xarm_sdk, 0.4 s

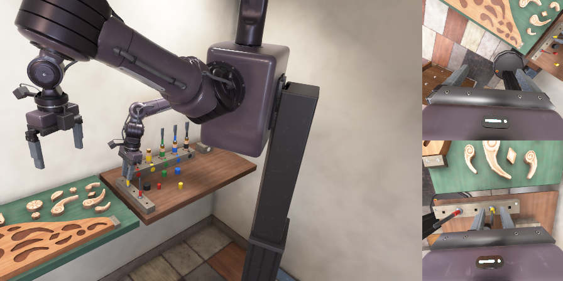R 519 -73 89, 9 19 -98, 91 -41 0, 34. L 427 308 400, 0 0 -100, 0 -100 0, 110. Base. Camera -122 764 765, 28 -86 -43, -93 -36 9
right.set_servo_cartesian([518.7, -73.4, 89.1, 180.0, -12.0, 65.6])
right.set_gripper_position(260)
left.set_servo_cartesian([426.6, 308.1, 399.8, 180.0, 0.1, 0.0])
left.set_gripper_position(850)
base.move(0.0, 0.0, 0.0)

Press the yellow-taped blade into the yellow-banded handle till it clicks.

right.set_servo_cartesian([516.7, -75.6, 65.9, 180.0, -11.9, 65.6])
left.set_servo_cartesian([426.4, 308.1, 399.8, 180.0, 0.1, 0.0])
